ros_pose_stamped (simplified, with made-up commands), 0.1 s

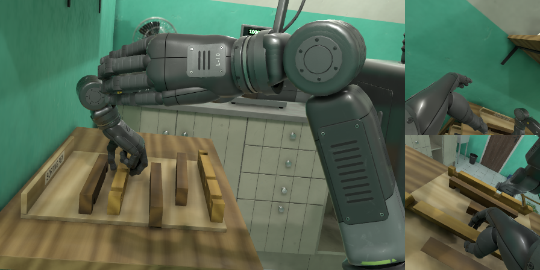R 563 -276 47, 14 -27 -95, -99 -4 -13, 33, tips 15 23 124, 24 71 125, 6 71 125, -10 42 60, -21 38 57. L 498 262 350, 34 -88 -33, -94 -34 -5, 96, tips 15 12 123, 21 -106 124, 4 -106 125, -13 -107 122, -28 -104 102. Base. Camera 489 832 406, -10 -97 -22, -99 8 11
right_pose: {position: {x: 0.5633, y: -0.2758, z: 0.0466}, orientation: {x: 0.708, y: -0.690, z: 0.143, w: 0.048}}
right_gripper: {position: 0.0331}
right_thumb: {thumb_x: 0.0148, thumb_y: 0.0226, thumb_z: 0.1240}
right_index: {index_x: 0.0239, index_y: 0.0706, index_z: 0.1252}
right_middle: {middle_x: 0.0064, middle_y: 0.0708, middle_z: 0.1250}
right_ring: {ring_x: -0.0097, ring_y: 0.0424, ring_z: 0.0600}
right_little: {little_x: -0.0210, little_y: 0.0377, little_z: 0.0567}
left_pose: {position: {x: 0.4983, y: 0.2621, z: 0.3495}, orientation: {x: 0.660, y: -0.481, z: 0.484, w: 0.314}}
left_gripper: {position: 0.0960}
left_thumb: {thumb_x: 0.0150, thumb_y: 0.0120, thumb_z: 0.1231}
left_index: {index_x: 0.0211, index_y: -0.1056, index_z: 0.1242}
left_middle: {middle_x: 0.0039, middle_y: -0.1062, middle_z: 0.1253}
left_ring: {ring_x: -0.0126, ring_y: -0.1069, ring_z: 0.1215}
left_little: {little_x: -0.0282, little_y: -0.1044, little_z: 0.1022}
base: {forward: 0.0000, left: 0.0000, turn_left: 0.000}

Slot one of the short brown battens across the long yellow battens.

right_pose: {position: {x: 0.5633, y: -0.2752, z: 0.0516}, orientation: {x: 0.708, y: -0.690, z: 0.143, w: 0.049}}
right_gripper: {position: 0.0333}
right_thumb: {thumb_x: 0.0149, thumb_y: 0.0229, thumb_z: 0.1240}
right_index: {index_x: 0.0239, index_y: 0.0707, index_z: 0.1251}
right_middle: {middle_x: 0.0063, middle_y: 0.0706, middle_z: 0.1250}
right_ring: {ring_x: -0.0097, ring_y: 0.0399, ring_z: 0.0639}
right_little: {little_x: -0.0210, little_y: 0.0389, little_z: 0.0593}
left_pose: {position: {x: 0.4985, y: 0.2622, z: 0.3494}, orientation: {x: 0.660, y: -0.481, z: 0.484, w: 0.313}}
base: {forward: 0.0000, left: -0.0001, turn_left: 0.000}
